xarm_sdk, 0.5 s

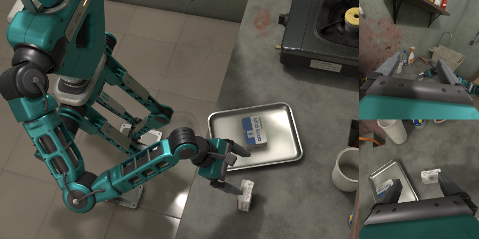R 577 -219 130, 64 10 -76, 5 -99 -10, 94. L 434 71 486, 69 -72 -7, -72 -69 1, 94. Camera 663 -645 1271, -22 42 -88, 95 29 -10
right.set_servo_cartesian([576.7, -219.3, 130.0, -172.8, -39.6, -1.9])
right.set_gripper_position(850)
left.set_servo_cartesian([434.1, 71.5, 486.5, 173.8, -86.0, -39.9])
left.set_gripper_position(850)

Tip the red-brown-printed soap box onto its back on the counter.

right.set_servo_cartesian([573.0, -249.5, 119.3, -179.9, -39.9, 0.1])
left.set_servo_cartesian([434.1, 71.5, 486.5, 173.9, -86.0, -39.9])
